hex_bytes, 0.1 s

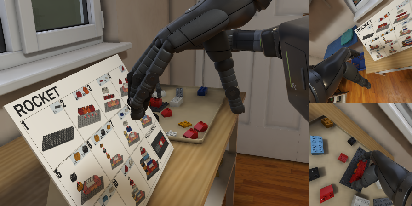R -37 349 1123, 9 100 -4, -92 10 39, 81, tips 15 -1 124, 24 94 126, 7 96 124, -10 40 66, -21 39 59. L 38 127 363, 0 100 0, 100 0 -10, 96, tips 15 12 123, 21 -106 124, 4 -106 125, -13 -107 122, -28 -104 102. Base. Camera 406, -1 32 95, 100 3 0

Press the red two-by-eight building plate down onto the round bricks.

7FB8097D58008008002758008008008008008008008008008008008008008008007FF8047FF800800800000800800800800800800800800800800800800800800800800800800
